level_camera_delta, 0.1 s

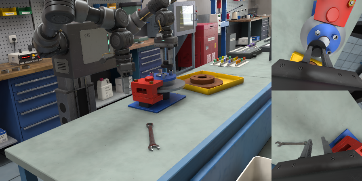R -64 318 1087, 0 100 0, -22 0 98, 32. L 138 257 1335, 1 100 0, -77 1 64, 31. Base. Camera 459, -2 29 96, 100 7 0

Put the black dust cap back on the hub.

R500500500500500500500 L475505505500500501491 B500500500
